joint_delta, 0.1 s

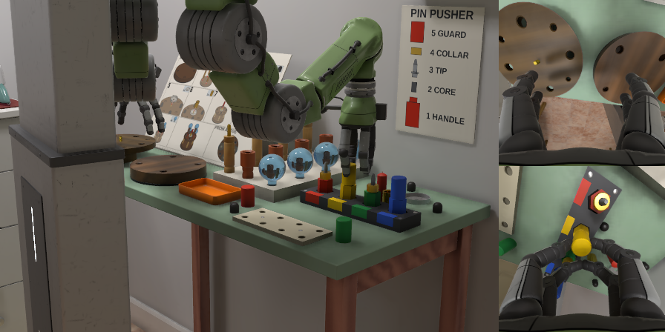R joints -21 -4 35 84 116 152 97, 453 -55 87, 0 -1 -100, 76 65 0, 21, tips 18 -19 145, 18 18 146, -18 5 141, -18 -4 141. L joints 69 -30 59 87 66 -155 107, 195 494 109, 0 0 -100, 34 -94 0, 126, tips 18 74 147, 18 -74 147, -18 -74 147, -18 74 147. Torso joints 752. Base. Camera -422 -1125 448, 49 84 -25, 86 -50 0

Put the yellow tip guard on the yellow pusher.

R502501492507512493506485t501534481i500452468m500469477r500532477 L500500499500499501500500
